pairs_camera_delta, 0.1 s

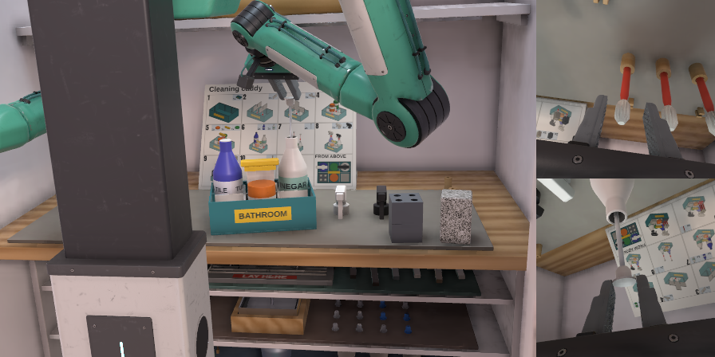R 47 -186 1368, 35 53 77, -88 -8 46, 24. L -314 -50 1474, 14 75 65, -98 -1 22, 40. Base. Camera 1287, -5 -96 -28

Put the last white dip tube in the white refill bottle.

R: position x=+1 y=+35 z=+9 rotation rx=+0.0 ry=-0.1 rz=+0.1 grip=-3 | L: position x=+0 y=+0 z=+0 | base forward=+0 left=+0 turn_left=+0.0
